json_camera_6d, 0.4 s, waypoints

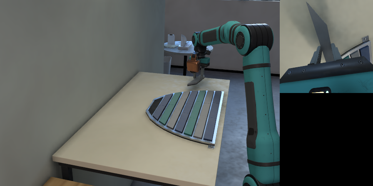R 344 -95 1823, 1 93 37, 85 19 -49, 32. Camera 1449, -1 -93 -37
{"arm": {"position": [0.344, -0.095, 1.823], "rotation": [0.526, -0.316, 0.789, 0.850, 0.190, -0.491], "gripper": 0.032}}

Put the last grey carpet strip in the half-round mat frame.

{"arm": {"position": [0.267, -0.071, 1.741], "rotation": [0.980, -0.074, 0.182, 0.197, 0.366, -0.910], "gripper": 0.022}}
